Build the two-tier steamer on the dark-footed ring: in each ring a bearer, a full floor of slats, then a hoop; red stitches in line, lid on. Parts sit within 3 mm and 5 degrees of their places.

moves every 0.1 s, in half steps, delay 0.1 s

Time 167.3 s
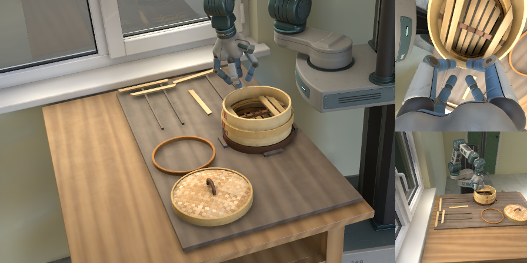C533 R514716661517598508402516508037t500472657i528500657m500528657r473500658e547628707

R392502593493448506500e483516527
R395502594493448506500
R392502593493448506500
R390506592494446508500
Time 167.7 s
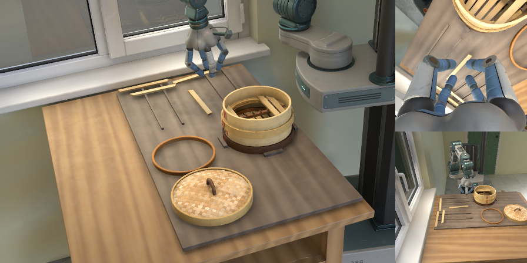C533 R492716681511599507405513470037t500472657i528500657m500528657r473500658e543630713

R392522593494446508500
R392540593493448506500
R390562594493448506500
R393578589493450506500
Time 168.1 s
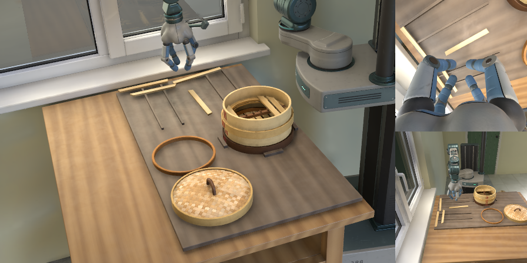C533 R469720701505600505424507436037t500472657i528500657m500528657r473500658e532636718

R409580578493456506500
R426572563493464506500e446560531
R451550542498476507500e468546521
R475528521499488504500
